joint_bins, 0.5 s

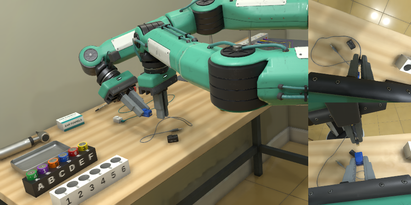R joints 94 25 -113 45 149 -108 57, 672 -216 98, -61 46 -64, 61 79 -1, 17. L joints 91 -9 -87 61 90 -92 33, 615 -173 100, 1 0 -100, 60 80 0, 7. Torso joints 523. Camera 588 832 531, 4 -93 -37, -99 1 -14

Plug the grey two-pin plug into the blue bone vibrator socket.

129 128 128 128 128 128 129 0 131 125 125 121 131 130 123 10 126
